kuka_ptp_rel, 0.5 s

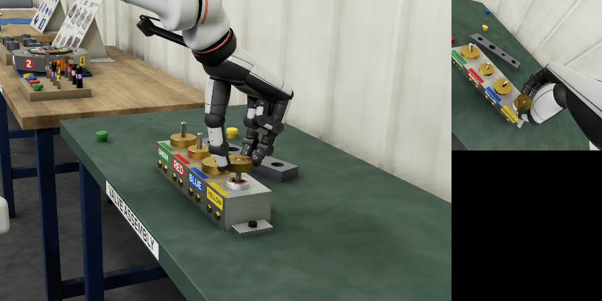R joints 76 29 72 13 84 -105, 342 -587 962, 0 1 -100, 100 -8 0, 39, tips 22 34 177, 34 94 178, 9 95 178, -15 61 79, -31 60 72. Torso joints 378. Base. Camera -371 -1202 1275, 71 64 -31, 68 -73 3

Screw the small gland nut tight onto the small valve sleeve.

PTP_REL {A1 0.00, A2 0.14, A3 1.54, A4 1.00, A5 -1.70, A6 -0.45}
GRIP(24.7)
SET_middle({middle_x -0.8, middle_y -0.9, middle_z -0.9})
